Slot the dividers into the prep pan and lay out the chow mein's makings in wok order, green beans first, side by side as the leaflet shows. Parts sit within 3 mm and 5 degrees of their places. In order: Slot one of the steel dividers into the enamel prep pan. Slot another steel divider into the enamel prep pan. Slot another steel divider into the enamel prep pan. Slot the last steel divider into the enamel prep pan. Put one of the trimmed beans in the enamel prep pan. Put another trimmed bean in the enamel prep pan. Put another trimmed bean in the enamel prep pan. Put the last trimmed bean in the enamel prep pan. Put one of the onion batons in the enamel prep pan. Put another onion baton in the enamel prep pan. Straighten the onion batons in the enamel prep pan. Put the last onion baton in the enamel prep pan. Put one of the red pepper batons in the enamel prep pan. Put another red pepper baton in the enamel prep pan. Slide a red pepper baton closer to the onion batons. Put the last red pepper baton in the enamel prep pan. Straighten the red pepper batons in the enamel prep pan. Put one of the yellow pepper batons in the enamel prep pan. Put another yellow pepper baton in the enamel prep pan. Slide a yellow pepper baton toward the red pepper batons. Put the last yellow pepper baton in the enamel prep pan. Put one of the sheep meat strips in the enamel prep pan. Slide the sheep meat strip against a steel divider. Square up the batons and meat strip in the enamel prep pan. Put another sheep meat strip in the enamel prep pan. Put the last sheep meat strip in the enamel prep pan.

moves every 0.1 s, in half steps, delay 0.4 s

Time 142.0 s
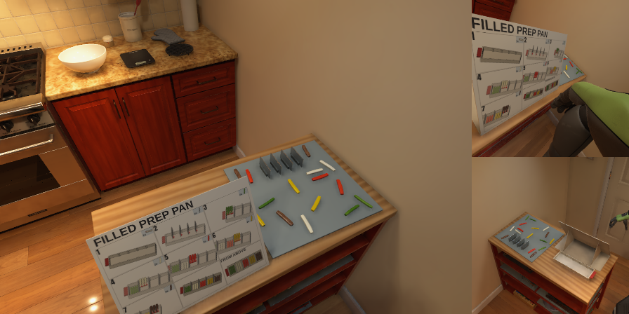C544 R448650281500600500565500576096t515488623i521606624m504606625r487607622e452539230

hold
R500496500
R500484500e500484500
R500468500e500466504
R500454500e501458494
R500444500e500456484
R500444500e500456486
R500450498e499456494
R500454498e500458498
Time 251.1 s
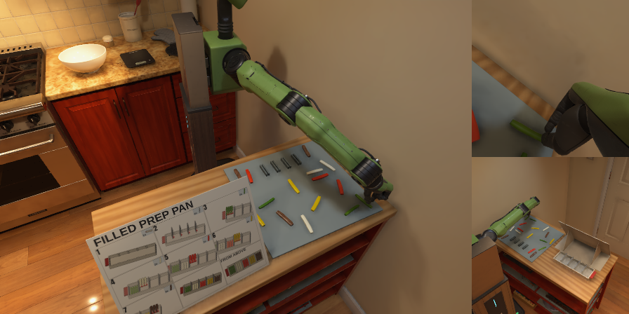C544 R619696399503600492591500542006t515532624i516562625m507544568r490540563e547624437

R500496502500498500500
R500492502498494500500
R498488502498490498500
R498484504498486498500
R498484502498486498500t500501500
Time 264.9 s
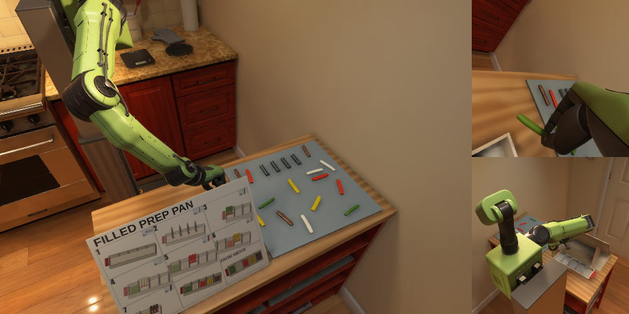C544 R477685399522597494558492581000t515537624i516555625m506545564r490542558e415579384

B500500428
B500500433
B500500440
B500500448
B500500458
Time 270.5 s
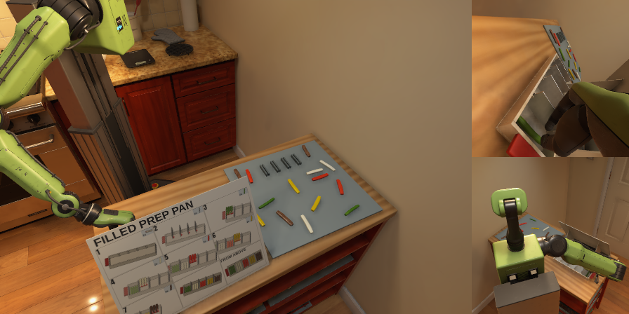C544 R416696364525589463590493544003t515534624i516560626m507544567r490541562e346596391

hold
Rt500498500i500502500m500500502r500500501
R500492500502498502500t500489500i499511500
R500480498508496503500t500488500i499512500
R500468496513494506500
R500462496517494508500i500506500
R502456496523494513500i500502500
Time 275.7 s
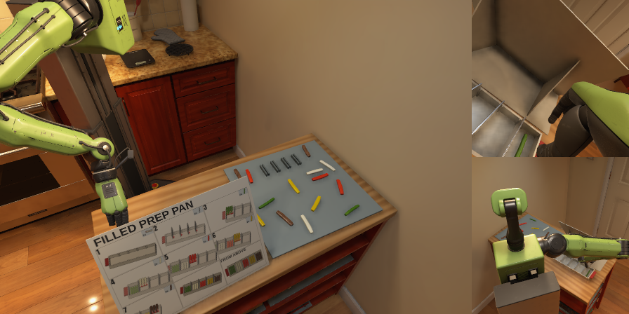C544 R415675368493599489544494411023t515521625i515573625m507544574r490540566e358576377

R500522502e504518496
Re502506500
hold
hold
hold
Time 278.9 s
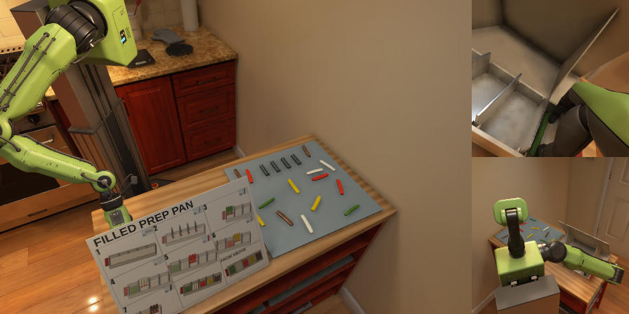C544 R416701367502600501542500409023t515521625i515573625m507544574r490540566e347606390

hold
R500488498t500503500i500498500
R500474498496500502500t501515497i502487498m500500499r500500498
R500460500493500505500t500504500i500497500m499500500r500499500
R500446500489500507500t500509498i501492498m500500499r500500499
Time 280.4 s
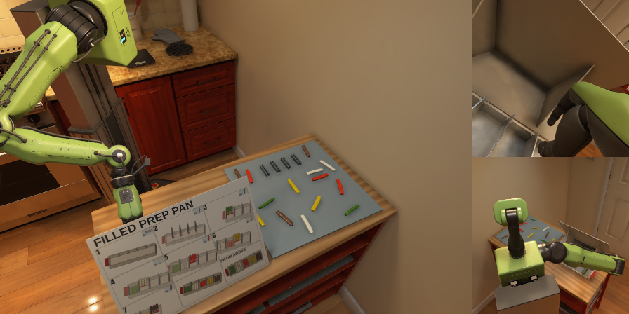C544 R428681367497599483539486409016t515525624i515568626m506544574r490540566e354604386

R508500503
R502500500500500500500
hold
hold
B500500503
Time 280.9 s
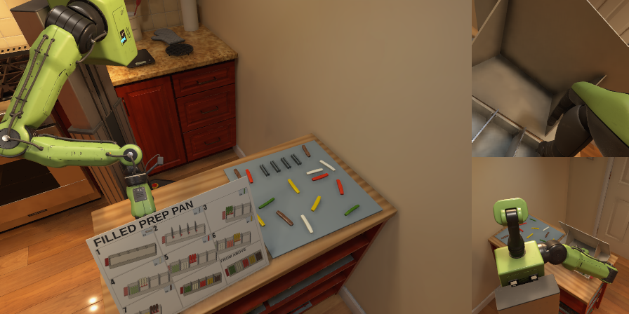C544 R434682368495599484538487409016t515525624i515568626m507544574r490540566e356615391

B500500512
B500500525
R504500500 B500500539
B500500550
R504498502 B500500560
B500500567
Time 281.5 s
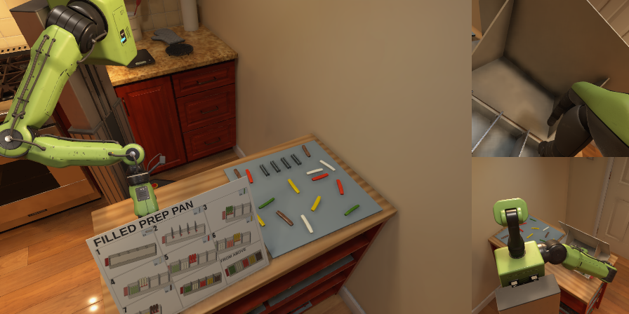C544 R439682370496599484542487410016t515525624i515568626m507544574r490540566e360614390

B500500572
B500500574
B500500574
B500500572
B500500567
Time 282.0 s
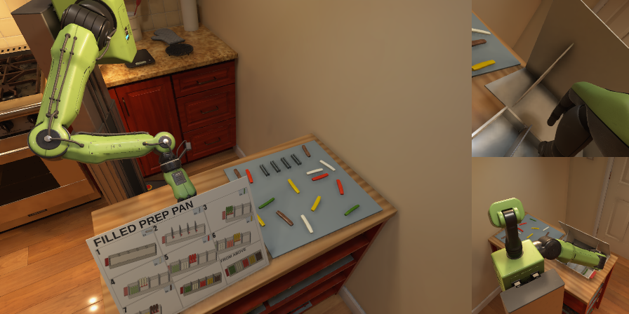C544 R468682389499599483561487422016t515525624i515568626m507544574r490540566e386615390

B500500560
B500500551
B500500539
R498500500 B500500526
R498500498 B500500513
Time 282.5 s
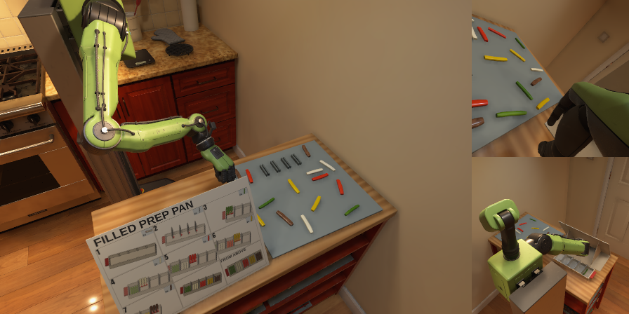C544 R494682417504599483579487441016t515525624i515568626m507544574r490540566e414615397

R498500498 B504500504
R498500498 B515500499
B529500499
B542500499
B552500499
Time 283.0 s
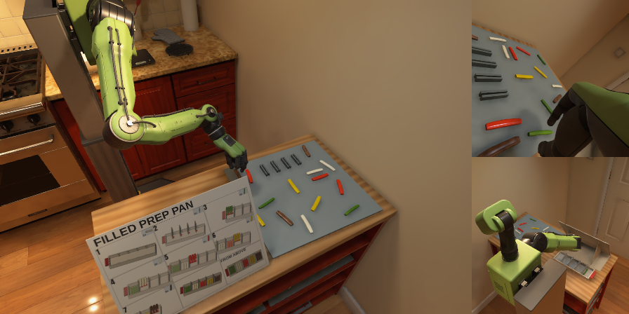C544 R501682428505599484584487448016t515525624i515568626m507544574r490540566e424615401

B557500499
B558500499
B554500499
B547500499
B536500500
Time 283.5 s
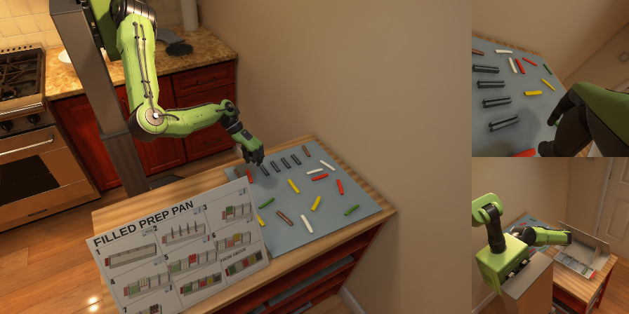C544 R519682437505599484584487448016t515525624i515568626m507544574r490540566e439614408

B523500500
B509500499
B501500492
B499500480
B500500466
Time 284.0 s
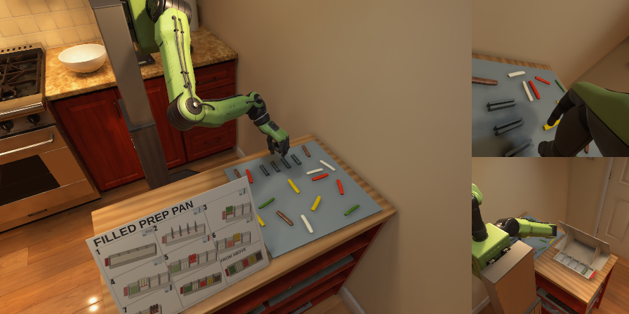C544 R543682448505599484584487448016t515525624i515568626m507544574r490540566e465615421

R500502500 B500500455
R500502498 B500500445
B500500436
R496498498 B500500429
B500500426
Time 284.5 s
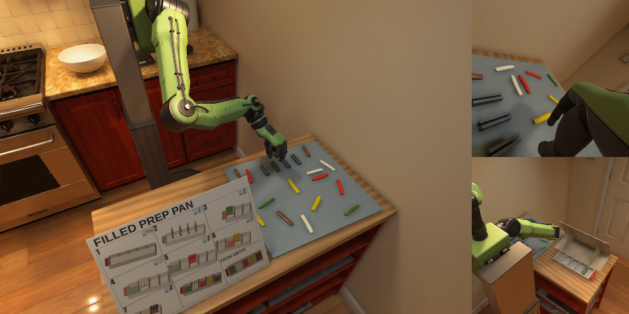C544 R535682437503599483579487440016t515525624i515568626m507544574r490540566e456614417

B500500426
B500500427
B500500431
B500500437
B500500445
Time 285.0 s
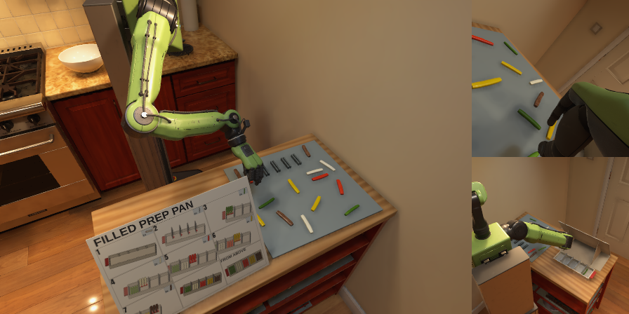C544 R508682408499599483560487421016t515525624i515568626m507544574r490540566e427614410

B500500455
B500500467
R504500502 B500500480
B500500492
hold
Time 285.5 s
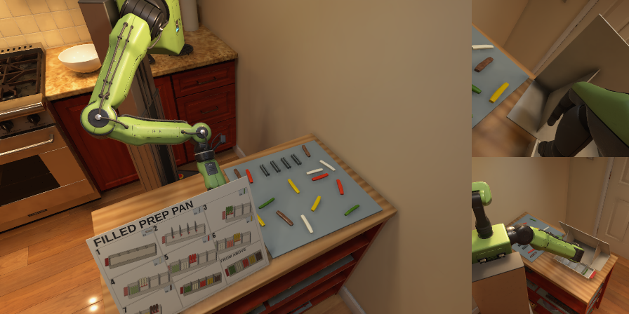C544 R480682391495599484541487410016t515525624i515568626m507544574r490540566e401614411

R502498500
hold
hold
R502500500
R512500501
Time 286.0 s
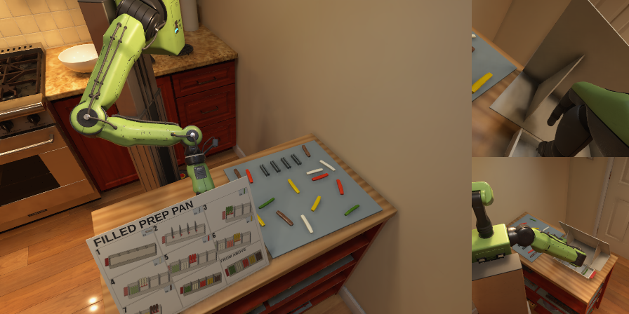C544 R475682389495599484537487408016t515525624i515568626m507544574r490540566e397614412

R526502501502498498500
R544504503503498494500
R558504504505496494500
R576504506507494495500
R589506510507494495500
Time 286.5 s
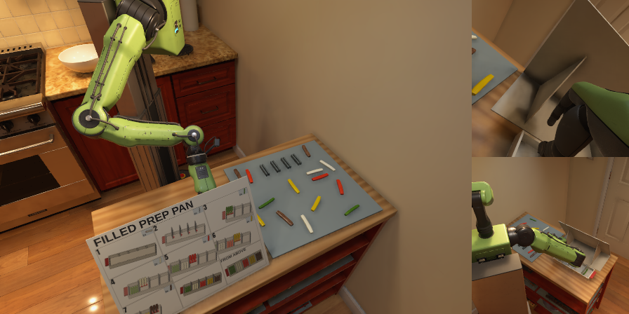C544 R478682389495599484538487408016t515525624i515568626m507544574r490540566e399617414

R595504513509492495500
R595504517508490497500
R589504518508490499500
R579502517506490499500
R566502517506490499500
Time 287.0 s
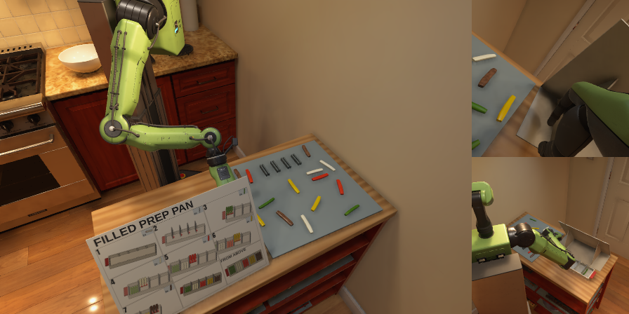C544 R500684391501600491542491410016t515525624i515568626m507544574r490540566e414633423

R553502516504492498500
R539500512504494498500
R525500509502496498500
R511500505
R504498500
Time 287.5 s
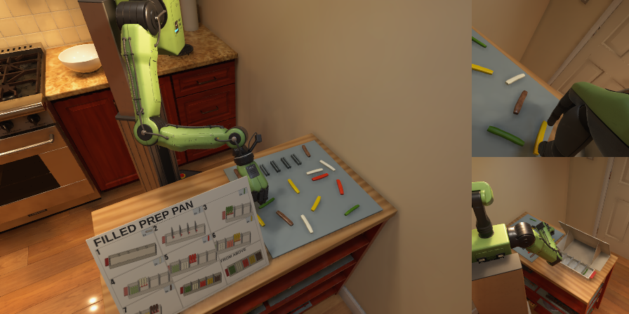C544 R520685396502600498550497414016t515525624i515568626m507544574r490540566e433640432

hold
hold
hold
hold
R498510502500496502500
R497524506500494502500
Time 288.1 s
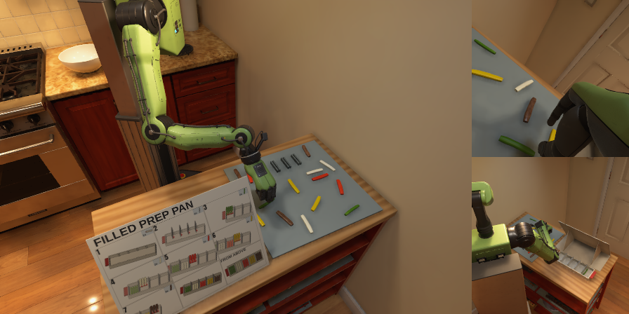C544 R524685397502600499552498414016t515525624i515568626m507544574r490540566e436640433

R499538508502492502500
R499548510502490502500
R497550508502490500500
R497546506502494500500
R498536504
R500524502502498498500
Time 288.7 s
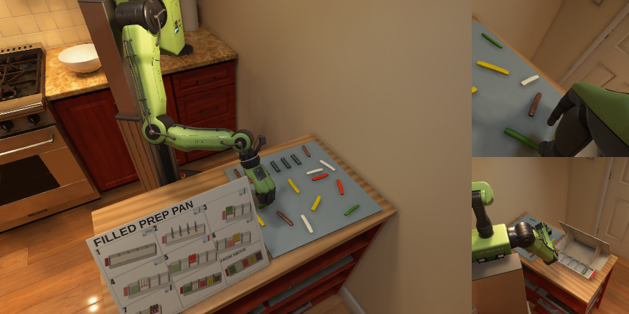C544 R523692399500600499557499418016t515525624i515568626m507544574r490540566e436641436

R500512500
hold
hold
R498502500500502500500t500506500i500495500
hold
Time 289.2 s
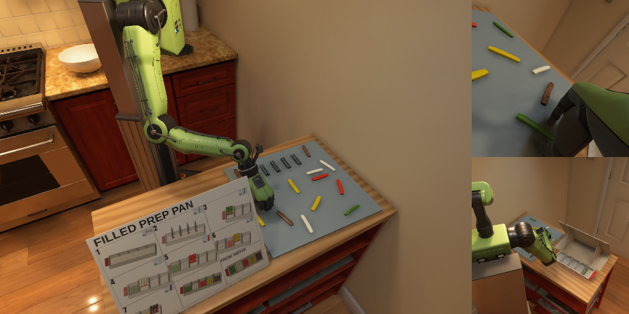C544 R523701400501600501560500420016t515525624i515568625m507544574r490540566e436643438

Ri500494500
R500502500t500505500i500494500
Rt500504500i500494500
Rt500504500i501493500
Rt500504500i501493500
Rt500504500i501492499
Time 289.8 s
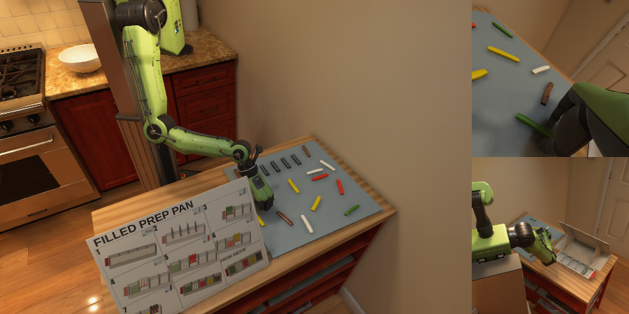C544 R523701400501600501559500419008t515531624i515564626m507544574r490540566e436643438

Rt500505500i501492499
Rt500501500i501495499
Rt500505498i501494498m500500499r500500499
Rt501507497i502491497m500500497r500500497
Rt501508497i501492497
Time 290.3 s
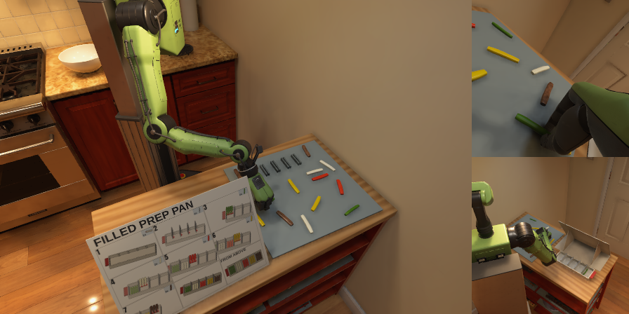C544 R523701399501600501559500419000t515536625i516556626m506544574r490540566e436643438

R500500500t501509497i501491497m500500497r500500497
R500490500m500500497r500500497
R500474500498500500500t501508498m500500497
R502452500496500502500m500500497r500500497
R500436500494500501500
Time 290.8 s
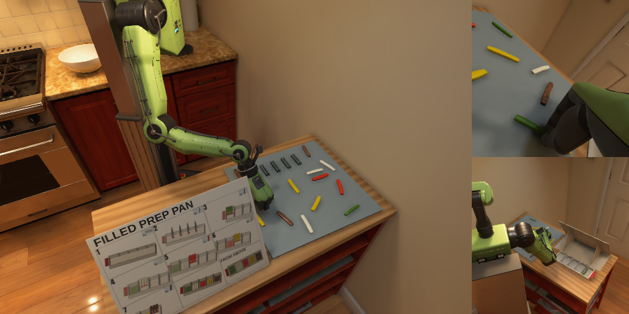C544 R523701400501600501559500419000t515537624i516554626m507544572r490540564e436643438

R491434495488496497500m500500497r500501497
R477442485485490490500
R470464483484482484500
R466486484484476482500m500501498r500501499
R465494488486472482500
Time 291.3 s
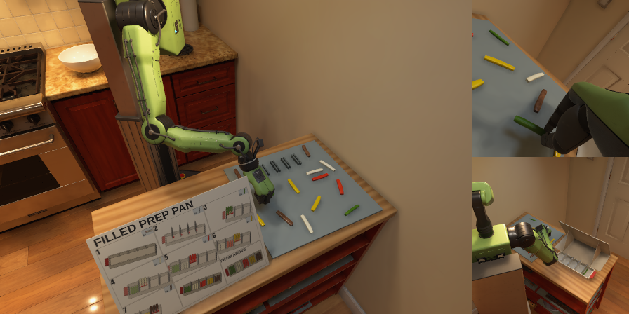C544 R523689399501600497559497420000t515537624i516554626m507544568r490540559e433641434

R467496490488470483500
R469496492492470485500
R468496494493468487500
R466496498495466491500
R466498500499466494500
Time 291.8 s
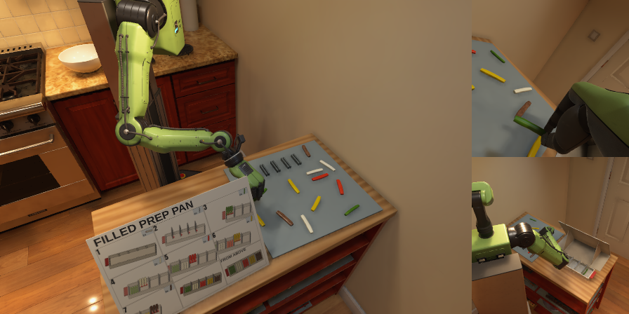C544 R515682394518597484572476435000t515537624i516554626m507545564r490542557e412632423

R468496502501466494500
R468496502505464494500
R465496504506464497500
R465496508510466497500
R465496510514468498500
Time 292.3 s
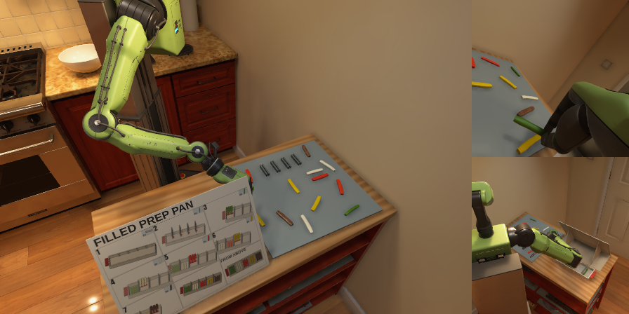C544 R506681394532594488586466461000t515537624i516554626m507545564r490542557e401616412

R460494512518470498500
R458494513522472498500
R454494517525476497500
R450496519529478495500
R445496522530482497500
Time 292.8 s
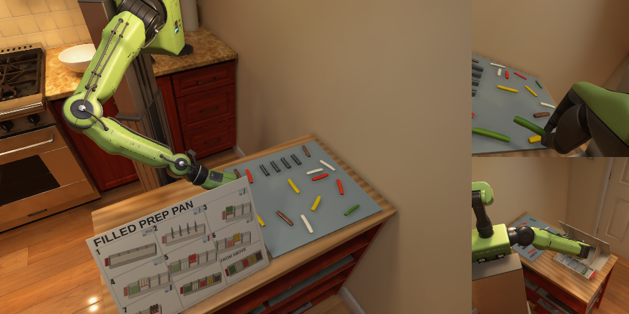C544 R497680396536593508593465487000t515537624i516554626m507545564r490542557e399600403

R445494524530484499500
R443494524528486499500
R447494520524490501500
R456494519520492502500
R466496514514494502500
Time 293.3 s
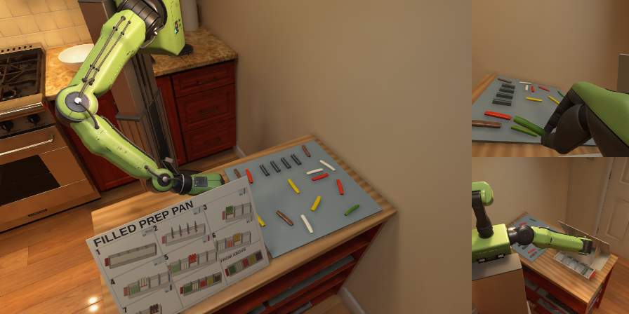C544 R483679402534586538593464498000t515537624i516554626m507545564r490542557e398596402

R477498509510496501500
R489498507
Rt502509498i501493498
hold
R500498500
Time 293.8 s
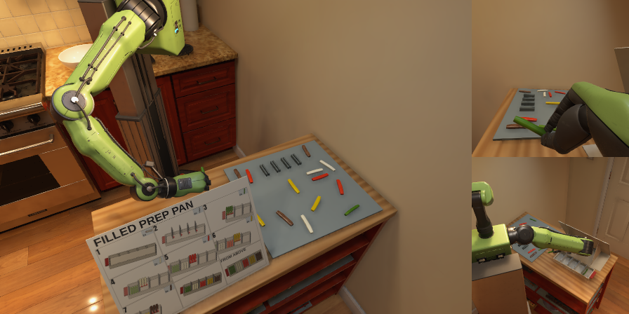C544 R471677407530577556594465499000t515537624i516554626m507545564r490542557e395596403

B500500498
B500500488
B500500472
R496500500 B500500456
Ri501491497 B500500449
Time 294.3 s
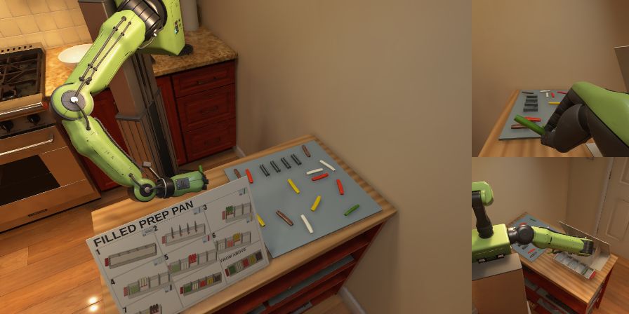C544 R470677408529577557594465499000t515538625i516555626m507545564r490542557e395595403

B500500453
B500500466
B500500485
R506500501
hold
